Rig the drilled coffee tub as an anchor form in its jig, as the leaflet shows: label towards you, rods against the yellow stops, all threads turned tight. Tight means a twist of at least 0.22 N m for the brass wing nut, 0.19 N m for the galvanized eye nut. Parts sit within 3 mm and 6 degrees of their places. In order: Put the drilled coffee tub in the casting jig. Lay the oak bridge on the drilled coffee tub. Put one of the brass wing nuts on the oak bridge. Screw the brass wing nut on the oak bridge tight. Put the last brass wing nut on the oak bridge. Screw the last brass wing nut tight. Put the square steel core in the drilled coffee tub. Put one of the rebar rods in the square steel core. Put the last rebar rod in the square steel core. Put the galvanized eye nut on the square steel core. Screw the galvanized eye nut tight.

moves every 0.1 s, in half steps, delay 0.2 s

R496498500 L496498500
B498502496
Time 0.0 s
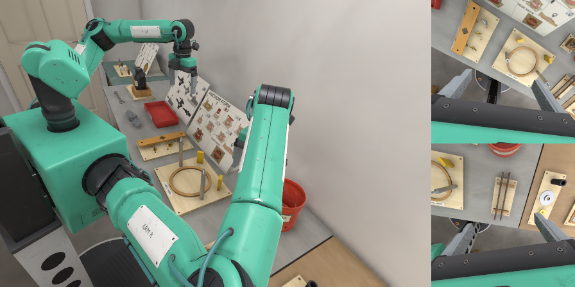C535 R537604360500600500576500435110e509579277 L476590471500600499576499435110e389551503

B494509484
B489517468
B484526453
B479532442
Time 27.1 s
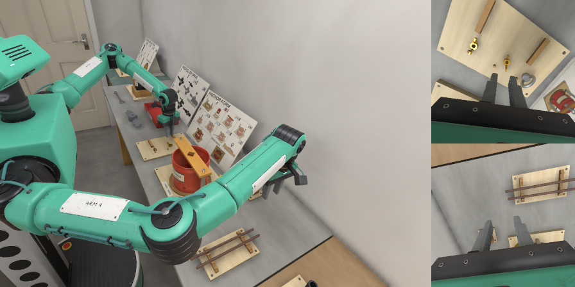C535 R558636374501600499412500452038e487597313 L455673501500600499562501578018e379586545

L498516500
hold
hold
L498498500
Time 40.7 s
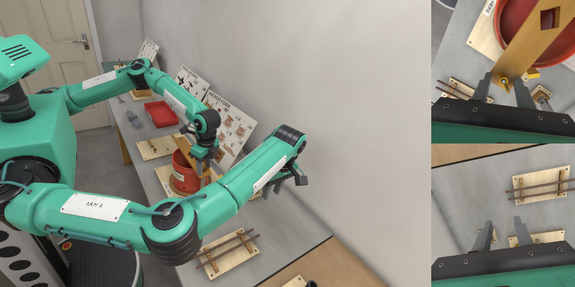C535 R558636373501600499412500452038e487596313 L503646410500600499564501577031e435579474

L496498502500558500500
L496498500500558500500
L496498500500558500500
L496498500500556500500
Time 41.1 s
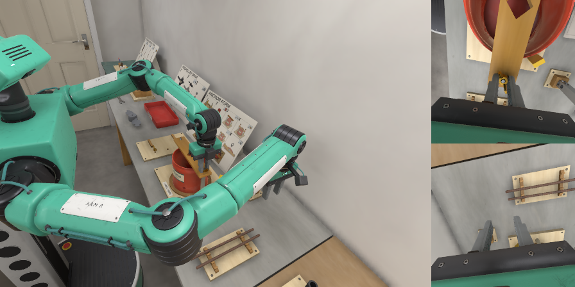C535 R558636373501600499412500452038e487596313 L503646410500600499591500541016e436581475

L496498500498542500500
L496498500498528500500
L496498500500522500500
L496498500500522500500
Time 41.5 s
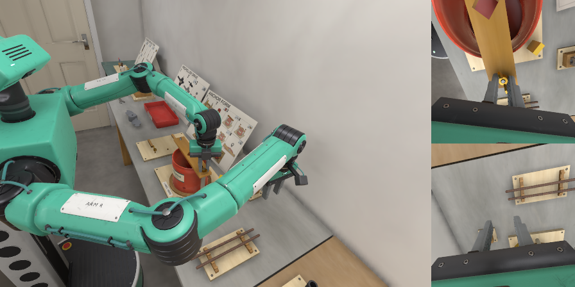C535 R558636373501600499412500452038e487596313 L503646410500600499600500508016e437583476

L496498500500492500500
hold
hold
hold
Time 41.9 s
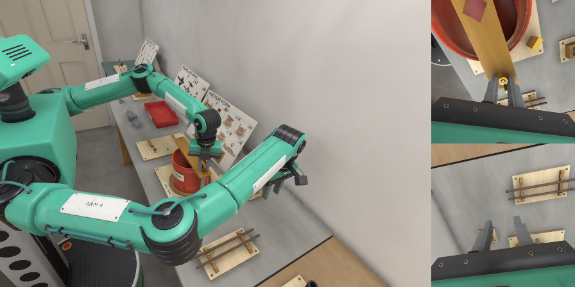C535 R558636373501600499412500452038e487596313 L503646410500600499600500505016e437583476

L496498502
L496498502500500500516
hold
hold
hold
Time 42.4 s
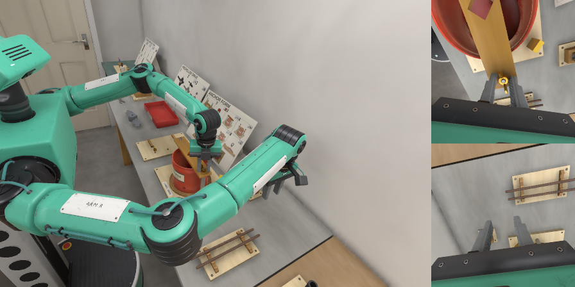C535 R558636373501600499412500452038e487596313 L502646410500600499600500506032e437583476

L498484502
L496460504
L481446521500498500500
L456454551498492500500
L437472576498488500497
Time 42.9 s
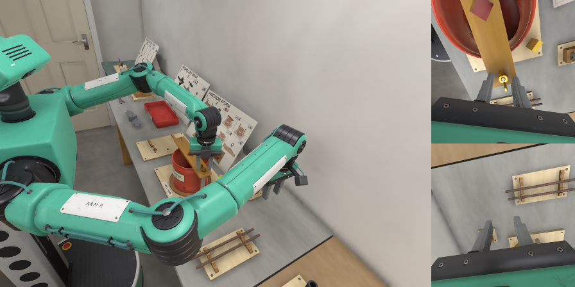C535 R558636373501600499412500452038e487596313 L502641410500600499600500506032e435580478

L427488588500486500500
L425500589500488502500e451482592
L425504589500486502500
L425506589500486502500
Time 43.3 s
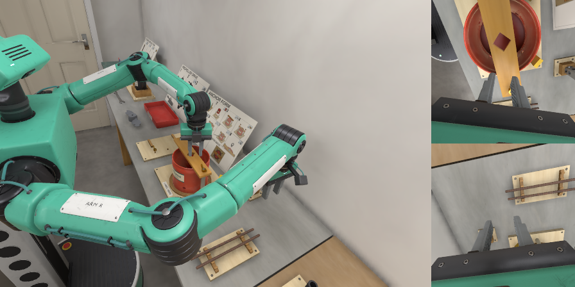C535 R558636374501600499412500452038e487596314 L492636423501600499599500513029e428576493

L425504587500486502500
L425506589500488502497
L425506591500488500500e427502580
L425512589500486500495e425504573
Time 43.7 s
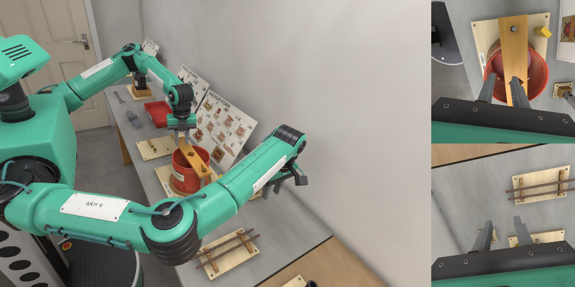C535 R558636373501600499412500452038e487596313 L475637444500600498597500524029e412573517

L427520588500484502500e423512571
L431538580500482502500
L439558572502484502500
L444574566502486502500
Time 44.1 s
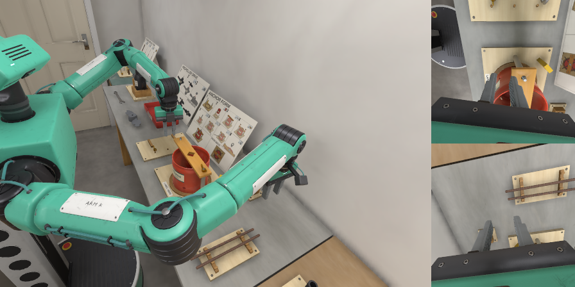C535 R558636373501600499412500452038e487596313 L462640460500600498595500532024e399574529

L448582562500488502500
L448582560500490500496e449542542
L448582558500490500500
L450580556500488500500
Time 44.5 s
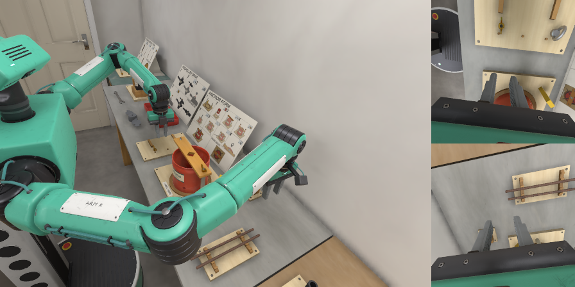C535 R558636373501600499412500452038e487597313 L449657476500600499590501543024e384584543

L454576552500490500500
L462564545500490500500
L473546529500492500500
L483526515502492500500
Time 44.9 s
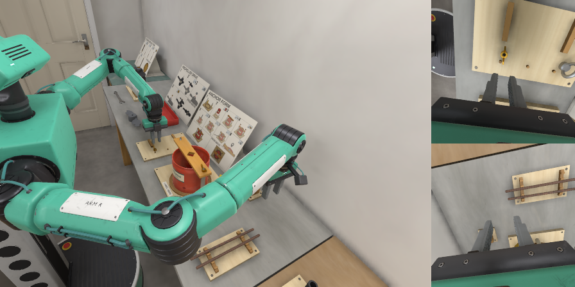C535 R558636374501600499412500452038e487596313 L440672486500600498587501549020e375592548

L492510506
hold
hold
hold
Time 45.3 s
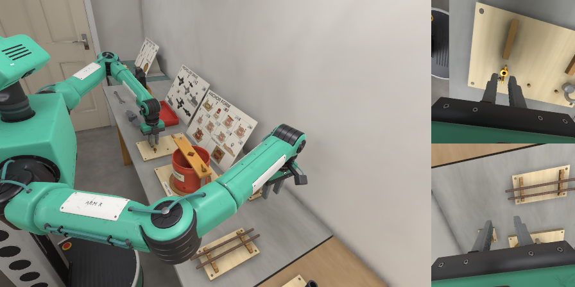C535 R558636373501600499412500452038e487596313 L437679491500600499584501554020e371596551

hold
hold
L500498496
hold
L500498498
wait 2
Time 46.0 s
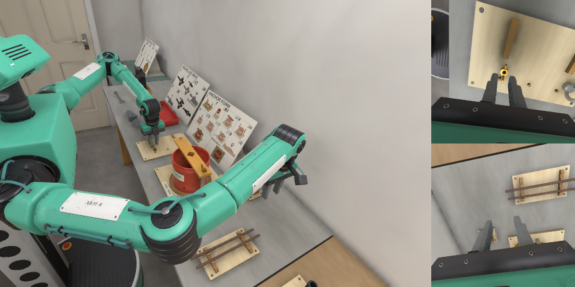C535 R558636374501600499412500452038e487596313 L437678490500600499584501554020e371595550

L500514502e508500498
L500528502
L500530500
L500526500
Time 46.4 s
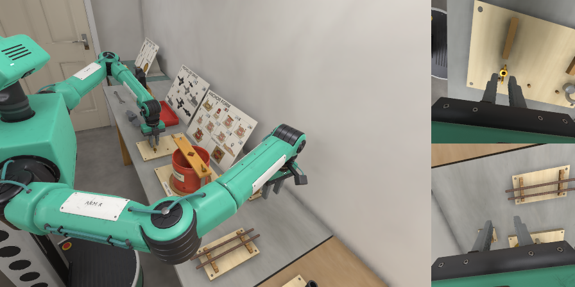C535 R558636374501600499412500452038e487596313 L437681491500600499584501554020e373596550

L498514500
hold
hold
hold
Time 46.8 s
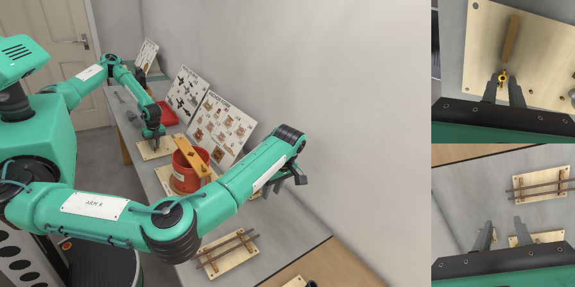C535 R558636374501600499412500452038e487596313 L437685491500600499584501554020e374598550

L498500500500498500480
hold
hold
hold
R498498504 L500494498
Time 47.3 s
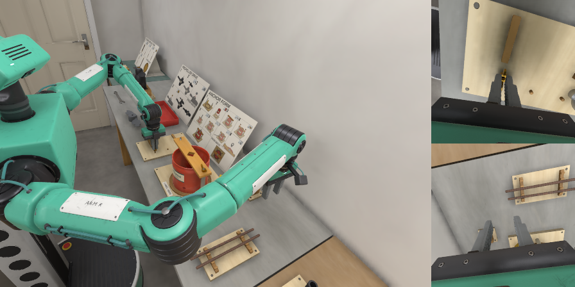C535 R558636373501600499412500452038e487596313 L437685491500600499584501554003e374598550

R497500522 L506474494
R498500548 L516450487
R501502574 L533430473
R503504594500500500503 L547418460e549454472
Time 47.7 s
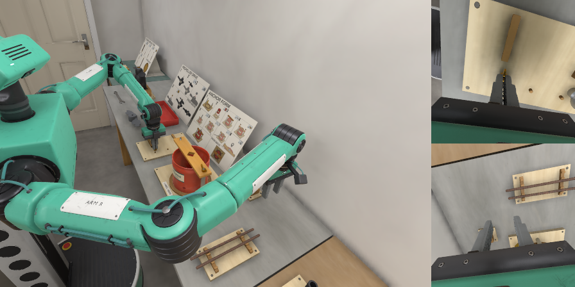C535 R558636377501600499412500452038e488596317 L438682490500600499584501554003e374596550

R502506604 L556412454e557450464
R500506604 L558410452e555454462
R500504606 L558410452e553458460
R500502604 L558410452e554458456
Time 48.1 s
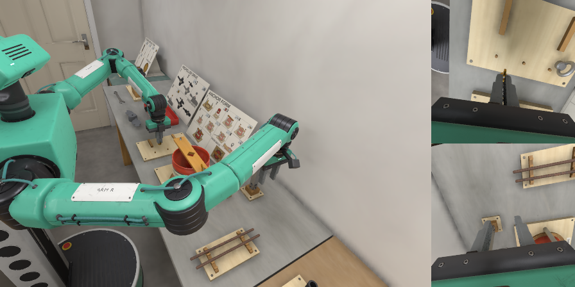C535 R559638396500600499412500452041e491596336 L449665482499600499584501554003e385586543

R501502596 L558414452e554460454
R501504586 L562420448e556464450
R500504564 L564436446e560474446
R499502542 L564452446e560480444
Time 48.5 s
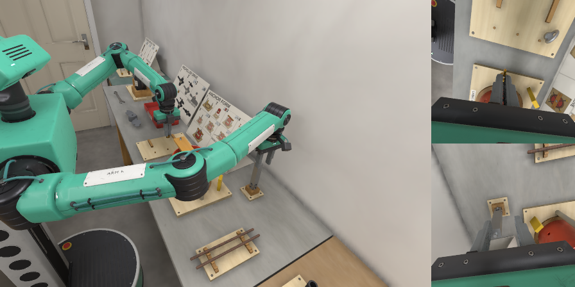C535 R560639415500600499412500452041e490596353 L460649473499600499584501554003e393579536

R499500520 L554472454
L537490467500502498500
L517500485
hold
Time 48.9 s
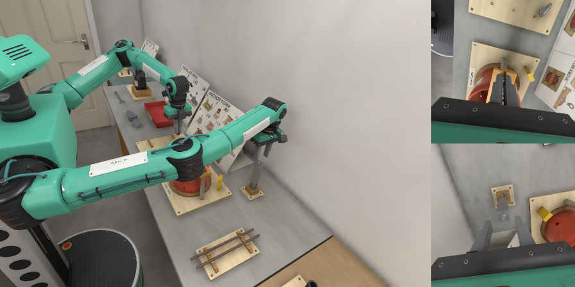C535 R561640426501600499412500452041e488597368 L474638462499600499584501554003e406574523

hold
hold
hold
R496498496
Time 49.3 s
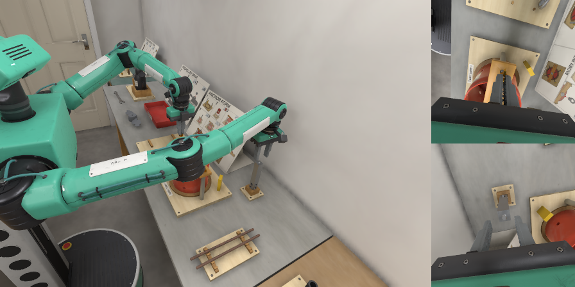C535 R560639426501600499412500452041e488597367 L475638461500600499585501553003e406574523

R496498494
hold
hold
hold
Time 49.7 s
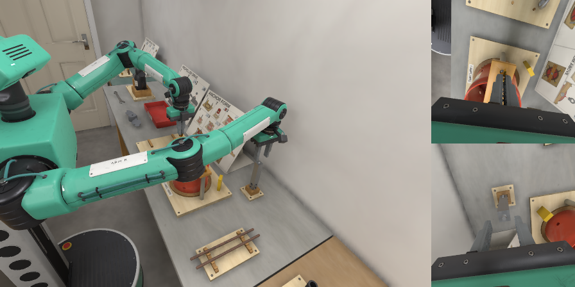C535 R561639425501600499412500452041e488597367 L475639461500600499585501553003e406574523

L498502498502500500500
L498508496
L498510496502500502500
L498512498
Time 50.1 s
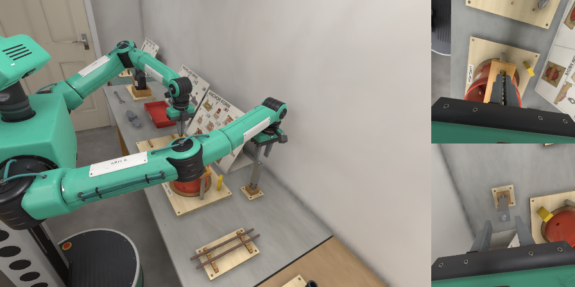C535 R561639425501600499412500452041e488597367 L475639460500600500585500553003e407574523

L498510500
L496510500
L498506500
hold
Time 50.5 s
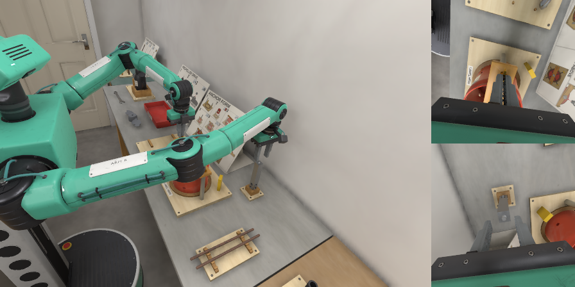C535 R561639425501600499412500452041e488597367 L475642460499600500584501553003e408575522

hold
R494512498 L498498500500500498540
R492526498 L498500498500500498540
R494534496 L492502496500500498529
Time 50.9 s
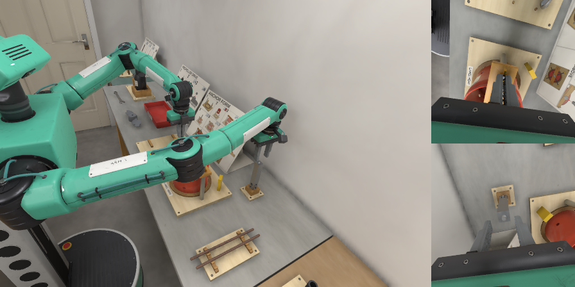C535 R560640425501600499412501452041e488597366 L475642460499600500585501553015e407575523

R496532496 L488504488
R494530498 L491502472
R494522500 L496500456498500500500
R496512498 L483500457
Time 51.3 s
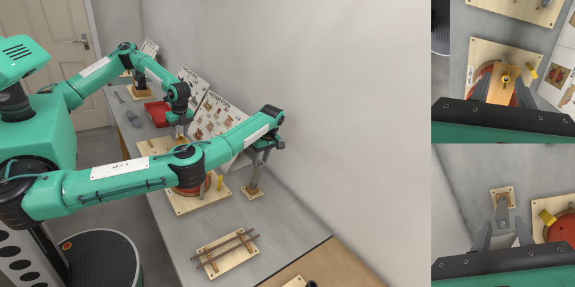C535 R560647425501600499412500452041e489601363 L474643458500600500585500553044e408575522

L467500473
L454498496
L451498518
L467498539e467500531
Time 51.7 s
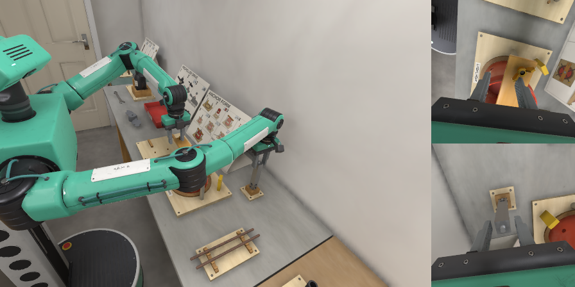C535 R560649425501600499412500452041e490602363 L469644452500600499584500553045e408574522

L486500550
L510500544
L531500529
L544500504
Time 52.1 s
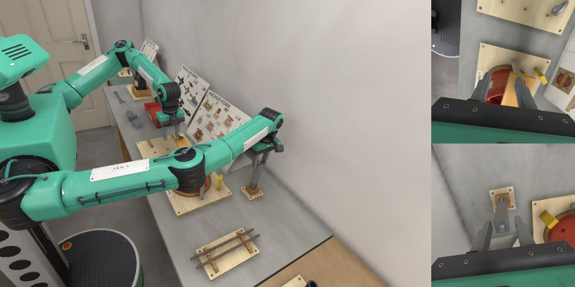C535 R560649425501600499412501452041e490602363 L465643459500600499585500553044e403574526

L545500478
L528498457
L508498448
L481498457
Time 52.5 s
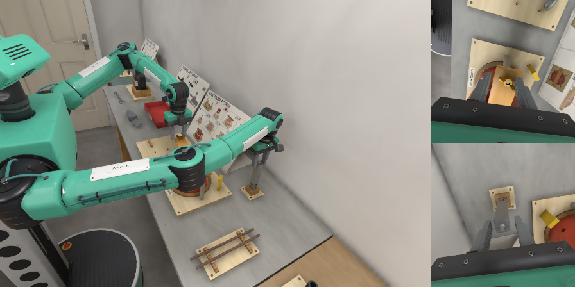C535 R560649426501600499412500452041e490602363 L474644457499600499584501554044e408576522

L461498473
L452498500e479492515
L453498524
L470500543
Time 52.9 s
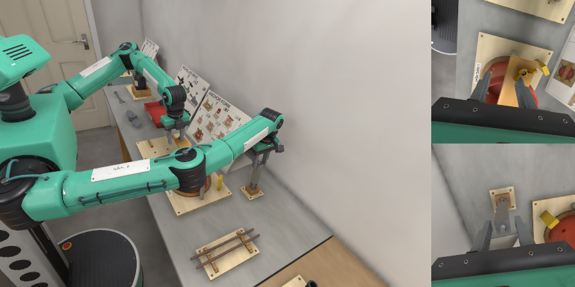C535 R560649425501600499412500452041e490602363 L468644452500600499585500553045e408574522

L490500552
L517500543
L535500523
L544500496
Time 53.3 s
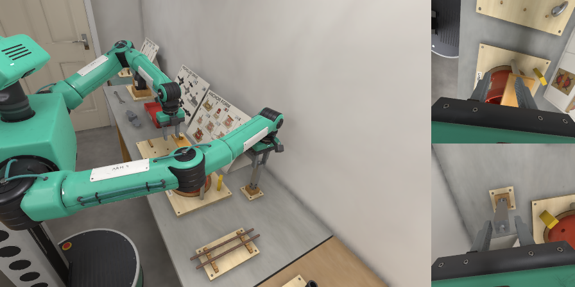C535 R560649425501600499412500452041e490602363 L466644460500600498585501553044e402575527

L541500473
L524500455
L504498448e527490467
L477498459e511488482
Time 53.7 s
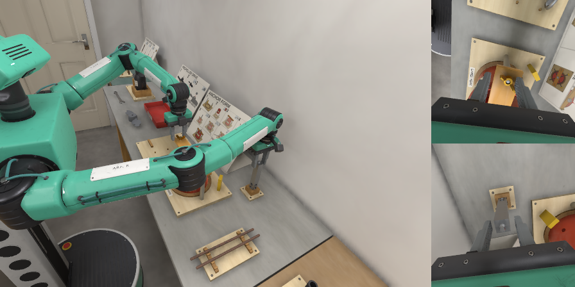C535 R560649425501600499412500452041e490602363 L474644457499600499584501554044e409576522

L459498479
L452498504
L457498529
L474500545
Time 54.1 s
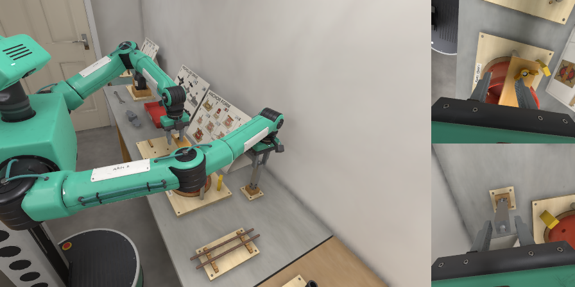C535 R560649425501600499412500452041e490602363 L468644452500600499584500553044e407574522

L494500552
L519500539
L539500519
L546500492
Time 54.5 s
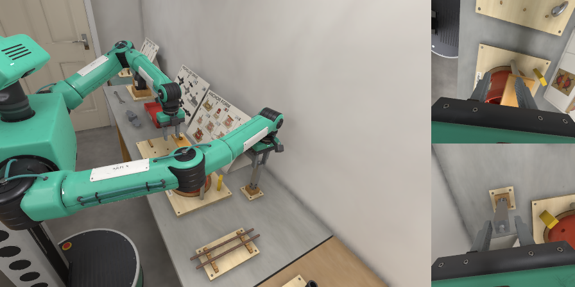C535 R560649425501600499412500452041e490602363 L466644461500600498585501553044e403576527

L539500467
L520498453
L498498448e525490469
L473498463
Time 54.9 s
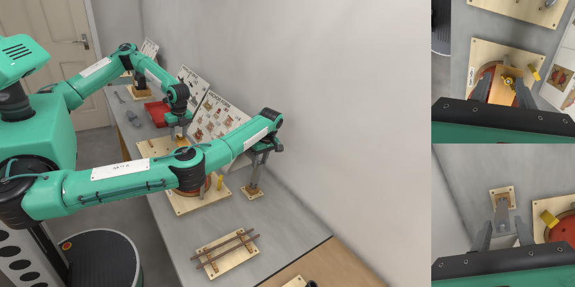C535 R560649425501600499412500452041e490602363 L474645458500600499584501554044e407577524

L457498484
L452498510
L457498533
L478500547
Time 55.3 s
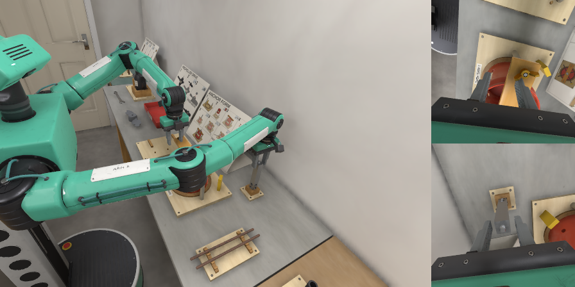C535 R560649425501600499412500452041e490602363 L467645452500600499585500553044e407574522

L500500550
L525500535
L542500513
L544500488
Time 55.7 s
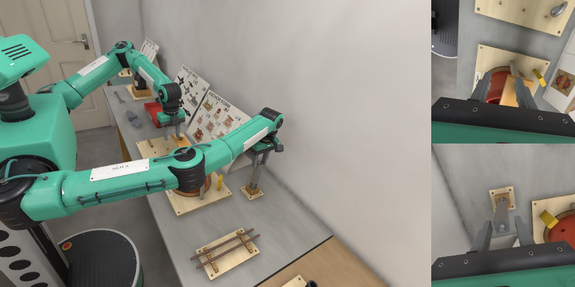C535 R560649425501600499412500452041e490602363 L467645461500600499585501553044e403576527

L539500467
L525502483
L512502506
L499500516
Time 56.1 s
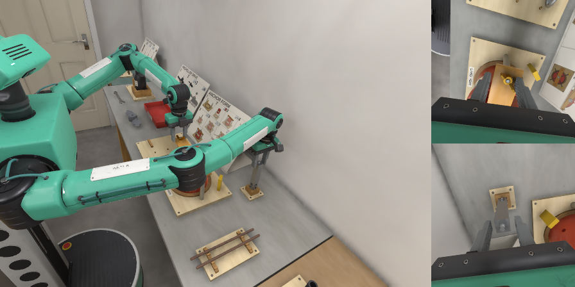C535 R560649425501600499412500452041e490602363 L475645458499600499584501554044e409577523

Le498498500
hold
hold
hold
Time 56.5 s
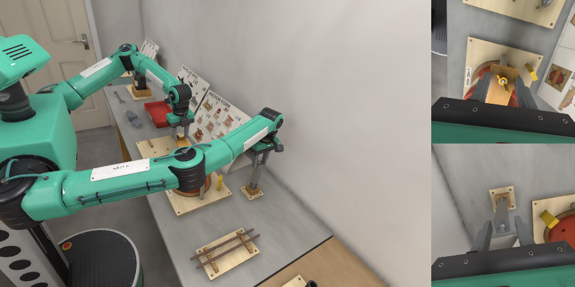C535 R560649425501600499412500452041e490602363 L475646460500600499584501554044e408577523

hold
R496498500
R496498500
hold
hold
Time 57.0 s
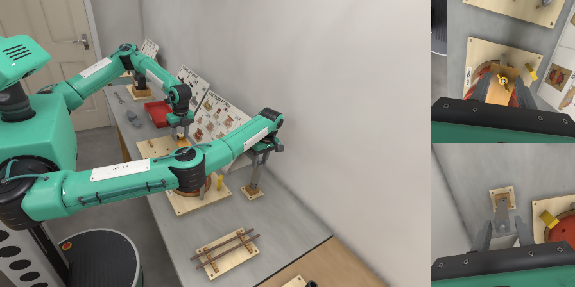C535 R560649425501600499412500452041e490602363 L475646460500600499584501554044e408577523

L498500500500522500468
L498500500500546500500
L498498500500558500500
L498498498500558500500
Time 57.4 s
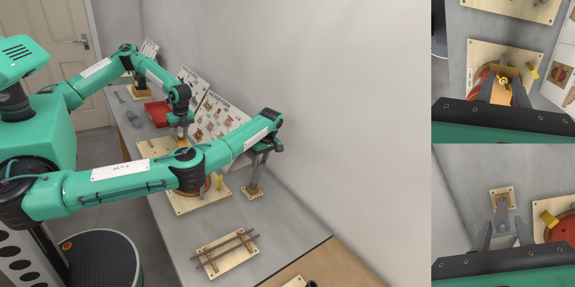C535 R560649425501600499412500452041e490602363 L475646460500600499592501540016e408578524

L498498498500558500500
L498498498500558500500e506510500
L498498498500558500500
L498498498500558500500
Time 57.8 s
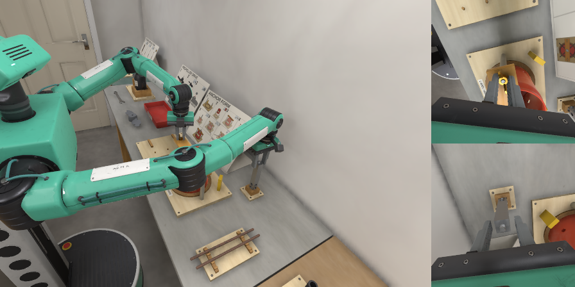C535 R560649425501600499412500452041e490602363 L475646460500600499600500499016e408581525

L498498498500558500500
L498498498500556500500
L498498498500544500500
L498498498500482500500
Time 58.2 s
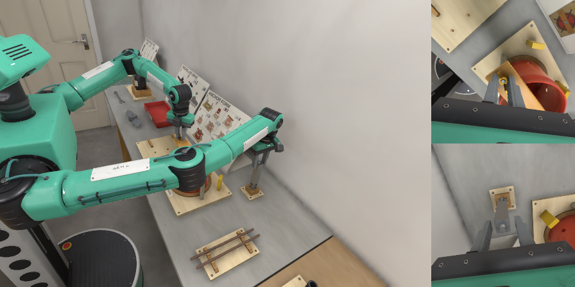C535 R560649425501600499412500452041e490602363 L475646460500600500591500459016e409583525

hold
hold
hold
hold
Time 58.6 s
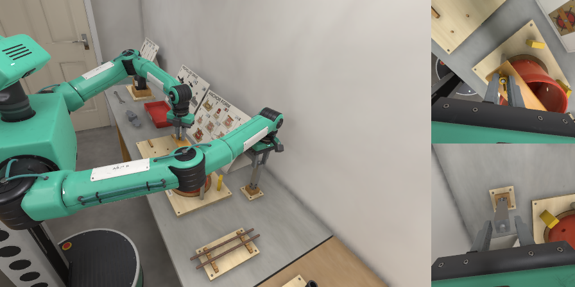C535 R560649425501600499412500452041e490602363 L475646460500600500594500466015e409583525

R496498498500500500460 L498498500500500500517
R496498498500500500460
R496498498500500500467
hold
R496486498 L498488500
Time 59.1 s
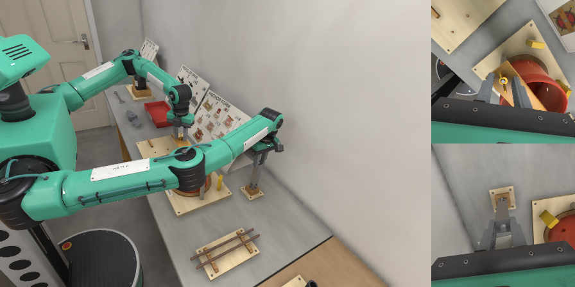C535 R560649425501600499412500452024e490602363 L475646460499600500594500466032e409583525

R496460498 L498468500
R486430500500496500500 L496452514500496500500
R466408503500490498500 L492450546500488500500e471480517
R442404506500482500500 L490470572500482498497
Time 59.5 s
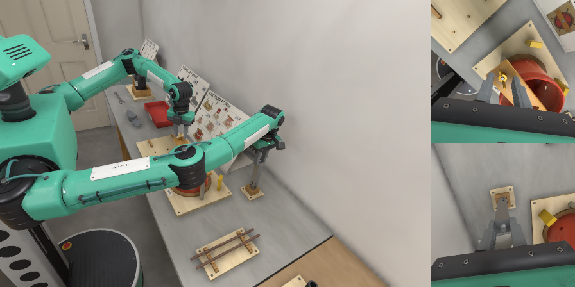C535 R560642425500600499413500451024e489598364 L475640461499600500594501467032e408581526

R420416509500474500500 L489510584500478498500
R404428511500470500500 L491544588500478500500
R402434511500468500500 L493562584500480500500
R400432511500468502500 L491568578500480500500
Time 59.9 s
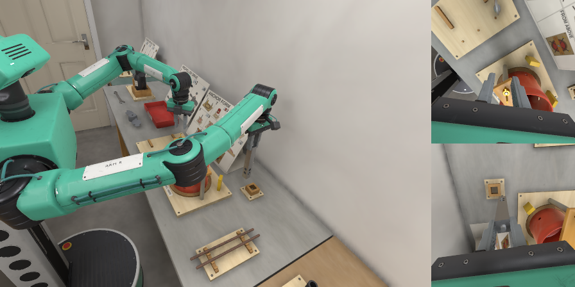C535 R545625427502600499422501437024e489589354 L474641478500600499598500481029e399583534

R400432513500472502500 L491568574502480500500e475534527
R398434512500472500500e486458486 L491570574502480500497e475532523
R400440511500468500500e480442487 L492570570500482500500e477536523
R402448511500464502500e480448489 L492572568500484500500e479540521
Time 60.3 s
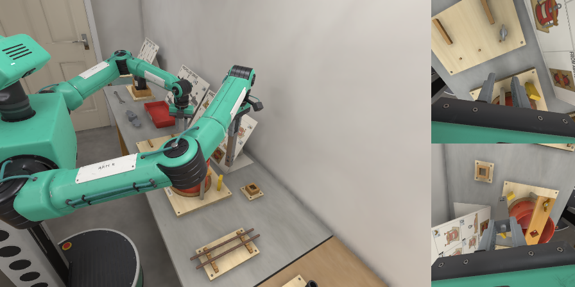C535 R524612430501600499437500422024e487582348 L472656494500600499600500496027e392590540

R404464513500464502500 L492566562500484498500e483536517
R402482513500464502500 L494556548502484498500
R400492511500470500500 L497538528500484500500
R408498509500476500500 L498522512500488500497
